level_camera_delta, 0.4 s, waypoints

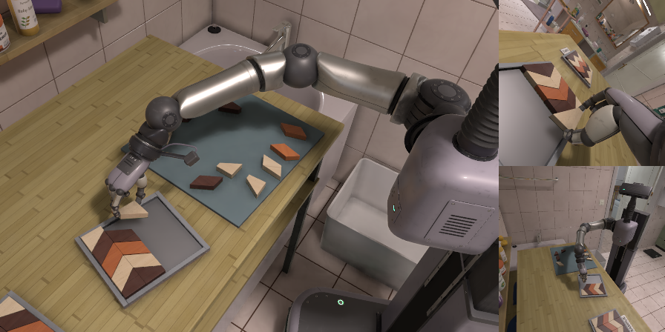R -183 754 542, -10 99 -14, -63 -17 -76, 27, tips 13 11 105, 12 63 105, 5 38 53, -9 35 47. Base. Camera 1618, 6 75 66, 100 -8 0

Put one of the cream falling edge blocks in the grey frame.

R473514494499518503485t501512498i502489498m500500500r500500500
